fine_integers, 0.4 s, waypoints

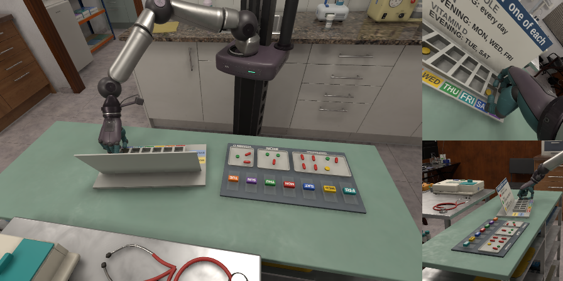R 682 -199 831, 0 0 -100, 87 49 0, 12, tips 18 28 106, 17 66 108, 7 43 71, -10 41 63, -22 40 57. Base. Camera 988 385 1414, -61 -38 -69, -50 87 -4
68179,-19935,83059,15820,27126,-22,1179,1751,2786,10644,1730,6601,10810,653,4328,7139,-987,4057,6346,-2178,4000,5735,0,0,0

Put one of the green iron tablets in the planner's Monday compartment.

66716,-17075,86537,16068,26993,-17,0,1799,3377,10523,1836,5999,10624,655,4323,7202,-984,4051,6409,-2088,3951,5788,-9,12,0
